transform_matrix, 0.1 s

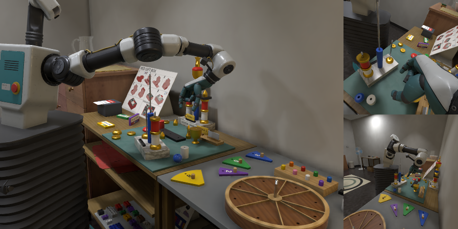R 310 -571 913, -38 10 -92, 25 97 0, 33, tips 15 14 124, 15 79 126, 6 44 74, -10 40 66, -22 39 59. Base. Camera -781 -1080 1210, 85 45 -27, 47 -88 0
matrix: -0.889 0.252 -0.382 0.310 0.230 0.968 0.101 -0.571 0.395 0.002 -0.918 0.913; gripper: 0.033; thumb: 0.015 0.014 0.124; index: 0.015 0.079 0.126; middle: 0.006 0.044 0.074; ring: -0.010 0.040 0.066; little: -0.022 0.039 0.059
base: 0.000 0.000 0.000

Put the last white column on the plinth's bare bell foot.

matrix: -0.902 0.088 -0.422 0.288 0.080 0.996 0.038 -0.579 0.424 0.000 -0.906 0.878; gripper: 0.032; index: 0.015 0.080 0.126
